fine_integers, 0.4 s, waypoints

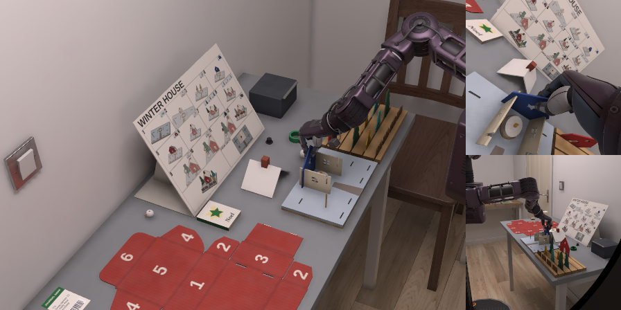R 507 60 104, 10 -5 -99, 97 24 8, 0, tips 12 31 105, 20 43 106, 5 44 106, -9 36 47, -18 35 43. Base. Camera -381 1155 1242, 57 -53 -63, -71 -71 -5
50663,6004,10401,18719,23864,264,0,1175,3136,10475,1962,4309,10586,490,4429,10614,-892,3620,4726,-1832,3504,4283,0,0,0

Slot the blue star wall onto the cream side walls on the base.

50671,5999,10351,18720,23865,261,1708,1265,2326,10396,2015,5384,10371,485,5260,10526,-892,3620,5026,-1732,3304,4483,0,-1,0
